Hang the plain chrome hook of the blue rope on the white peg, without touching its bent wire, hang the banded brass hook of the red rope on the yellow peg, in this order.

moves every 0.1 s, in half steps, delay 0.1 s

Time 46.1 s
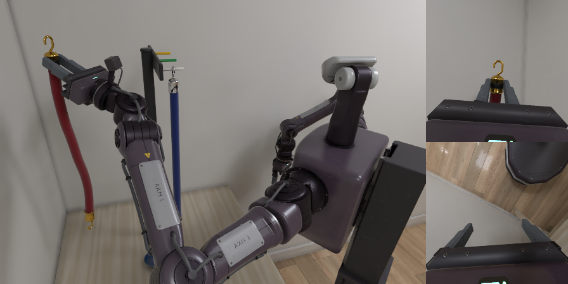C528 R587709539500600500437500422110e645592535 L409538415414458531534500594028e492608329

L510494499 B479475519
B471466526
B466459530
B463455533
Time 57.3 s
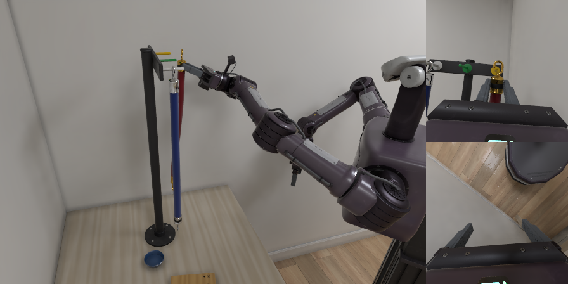C528 R610710548500600500454500411110e667592555 L473558495412458476473500596028e544582421

hold
hold
hold
hold
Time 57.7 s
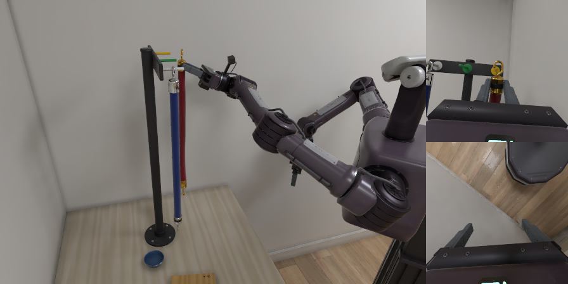C528 R610710548500600500454500411110e667592555 L473558495412458476473500596028e544582421

hold
hold
hold
hold
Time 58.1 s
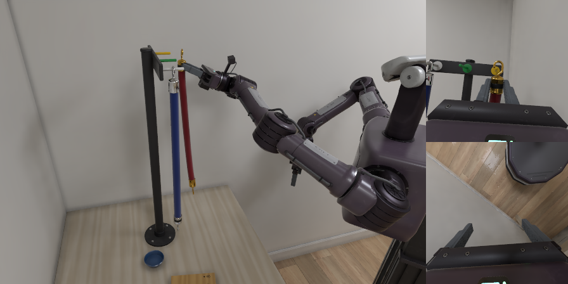C528 R610710548500600500454500411110e667592555 L473558495412458476473500596028e544582421

hold
hold
hold
hold
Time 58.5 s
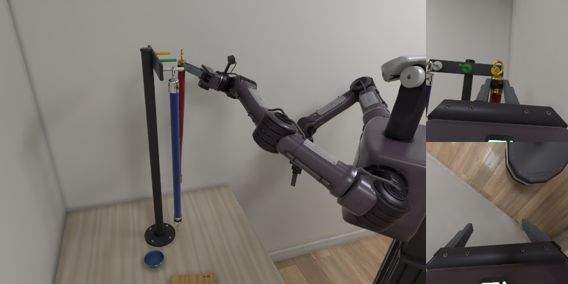C528 R610710548500600500454500411110e667592555 L473558495412458476473500596028e544582421

hold
hold
hold
hold
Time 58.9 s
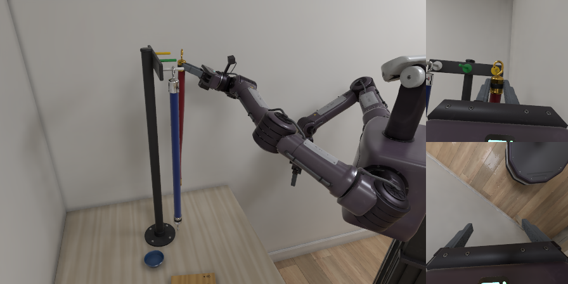C528 R610710548500600500454500411110e667592555 L473558495412458476473500596028e544582421

hold
hold
hold
hold
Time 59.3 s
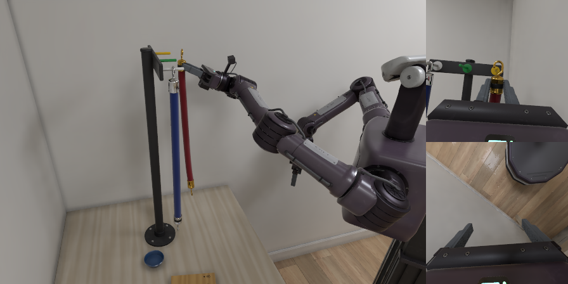C528 R610710548500600500454500411110e667592555 L473558495412458476473500596028e544582421

hold
hold
hold
hold
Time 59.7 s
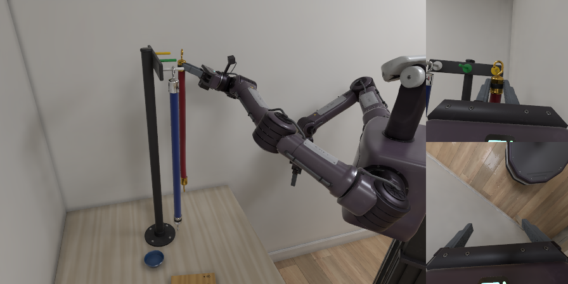C528 R610710548500600500454500411110e667592555 L473558495412458476473500596028e544582421

hold
hold
hold
hold
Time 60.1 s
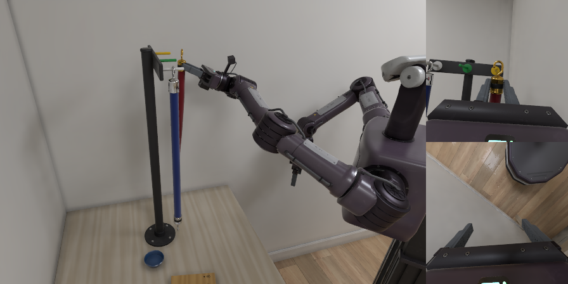C528 R610710548500600500454500411110e667592555 L473558495412458476473500596028e544582421

hold
hold
hold
hold
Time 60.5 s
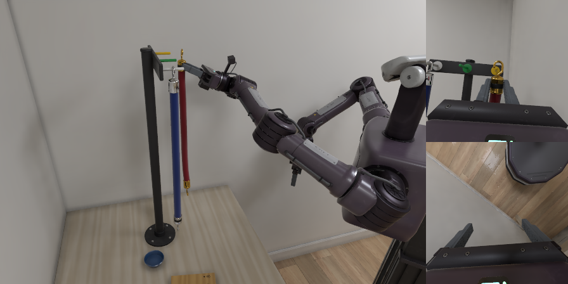C528 R610710548500600500454500411110e667592555 L473558495412458476473500596028e544582421

hold
L487496489
L473496484
L467496482
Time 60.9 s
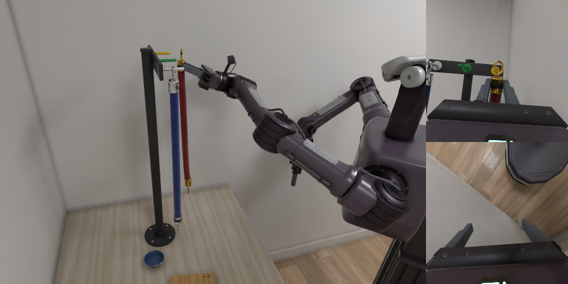C528 R610710548500600500454500411110e667592555 L472558495412458476473500596028e544582421

L467496482
L469496484
L473496486
L475498488
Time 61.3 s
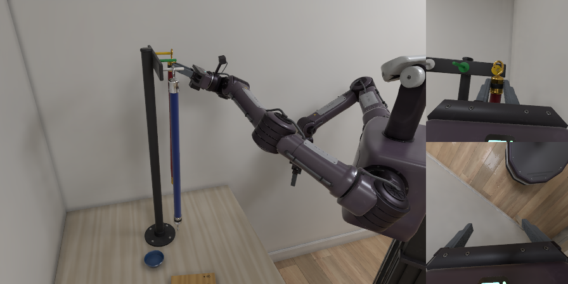C528 R610710548500600500454500411110e667592555 L463557491413458476473500596028e543582420

L475498486
L479500486
L483500487
L489504491
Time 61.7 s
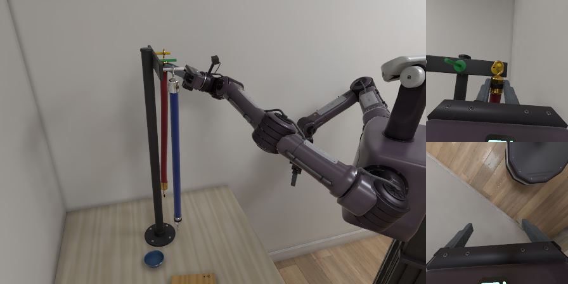C528 R610710548500600500454500411110e667592555 L458557490412458476473500596028e543582420

L496506494
L502504494
hold
hold
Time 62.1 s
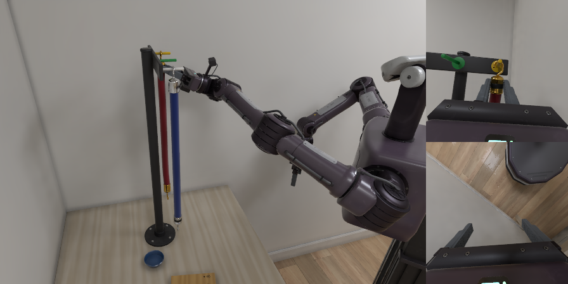C528 R610710548500600500454500411110e667592555 L457559489412458476473501596028e543583420

hold
hold
hold
hold
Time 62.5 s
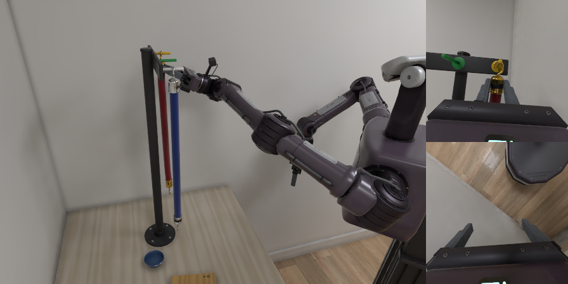C528 R610710548500600500454500411110e667592555 L457559489412458476473501596028e543583420

hold
hold
hold
hold
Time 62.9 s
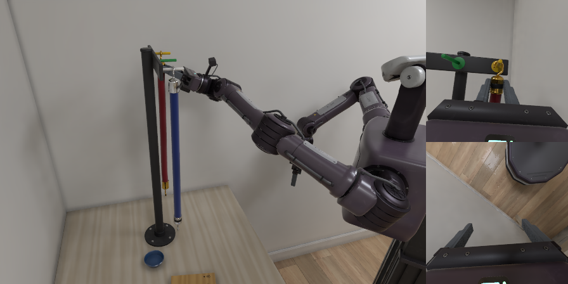C528 R610710548500600500454500411110e667592555 L457559489412458476473501596028e543583420

hold
hold
hold
hold
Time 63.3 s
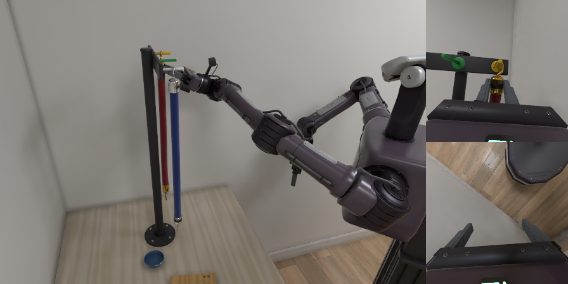C528 R610710548500600500454500411110e667592555 L457559489413458476473501596028e543583420

hold
hold
hold
hold
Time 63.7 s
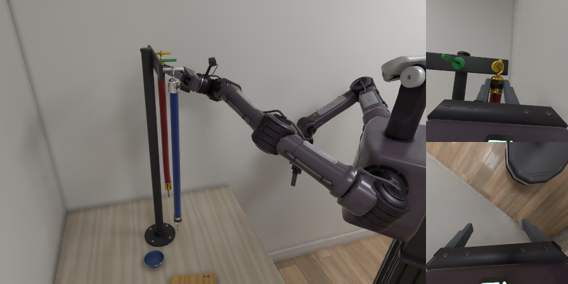C528 R610710548500600500454500411110e667592555 L457559489413458476473501596028e543583420

hold
hold
hold
hold
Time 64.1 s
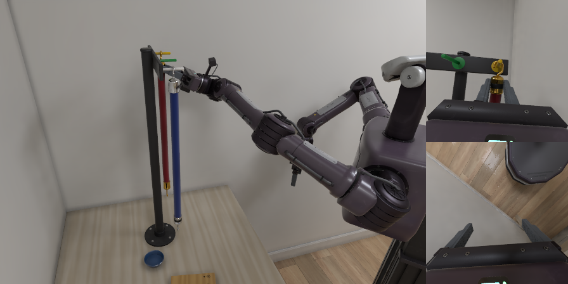C528 R610710548500600500454500411110e667592555 L457559489413458476473501596028e543583420

hold
hold
hold
hold
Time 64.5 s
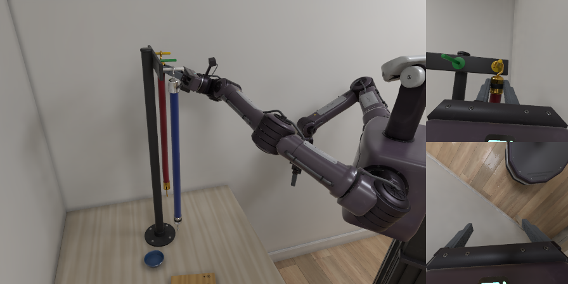C528 R610710548500600500454500411110e667592555 L457559489413458476473501596028e543583420

L502500496500500500537
hold
hold
hold
hold
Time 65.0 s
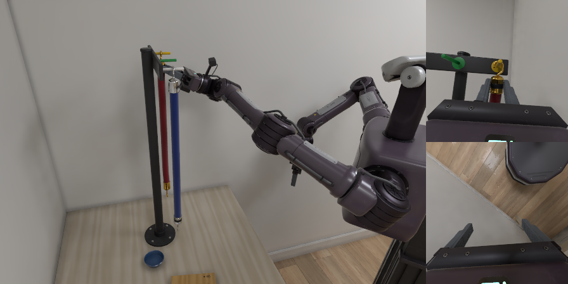C528 R610710548500600500454500411110e667592555 L457559489412458476473501596039e543583420

hold
hold
hold
L512498497
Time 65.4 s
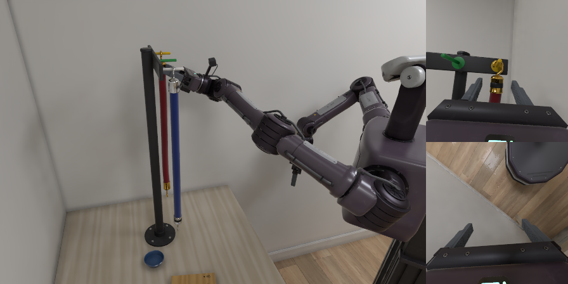C528 R610710548500600500454500411110e667592555 L457559490412458476473501596065e543583421

L528498500
L548498507
L569498513
L583498518
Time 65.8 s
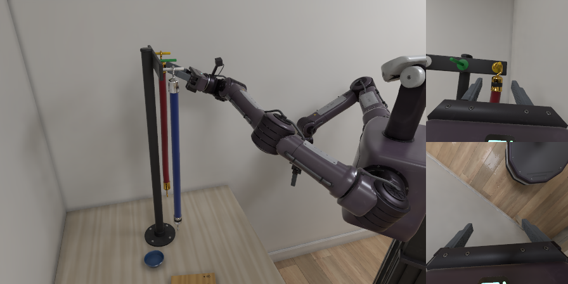C528 R610710548500600500454500411110e667592555 L464559491412458476473501596065e543582419

L585500520
L573500515
L553500510
L530500504
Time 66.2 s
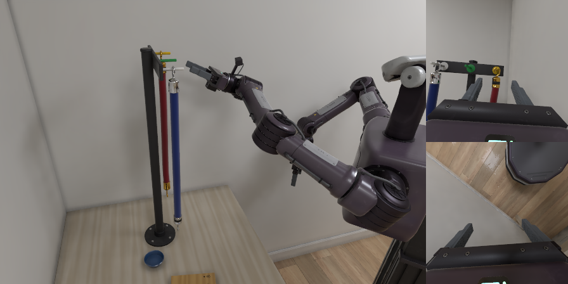C528 R610710548500600500454500411110e667592555 L482559496412458476474501596065e543582420

L512500499
hold
hold
hold
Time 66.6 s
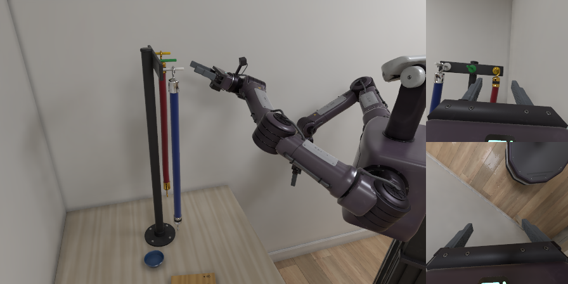C528 R610710548500600500454500411110e667592555 L483559497412458476473501596065e543583421

hold
hold
hold
hold
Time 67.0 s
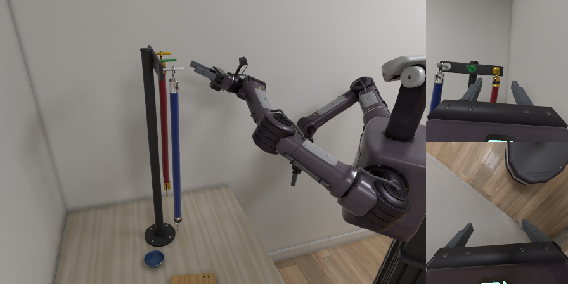C528 R610710548500600500454500411110e667592555 L483559497412458476473501596065e543583421

hold
hold
hold
hold
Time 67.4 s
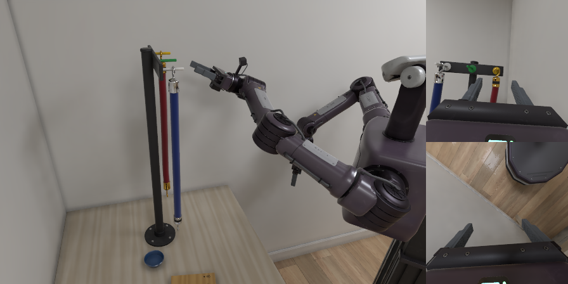C528 R610710548500600500454500411110e667592555 L483559497412458476473501596065e543583421

done
